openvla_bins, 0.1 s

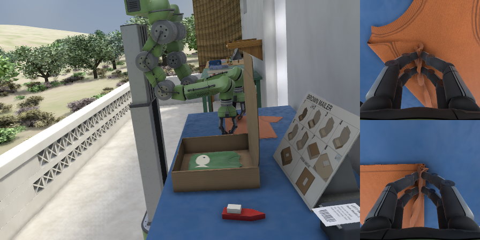R 249 69 1589, 10 96 26, -99 6 14, 0, tips 19 -7 147, 18 9 148, -18 8 148, -18 -8 147. L 356 -24 1862, 9 96 27, 81 8 -58, 0, tips 19 7 147, 18 -9 147, -18 -9 147, -18 7 147. Base. Camera 544, -12 -96 -26

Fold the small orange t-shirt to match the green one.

128 129 128 128 128 127 1 128 128 128 128 128 128 128 128 128 128 128 128 129 129 128 128 130 128 0 128 128 128 128 128 128 128 128 128 128 128 128 128 128 128
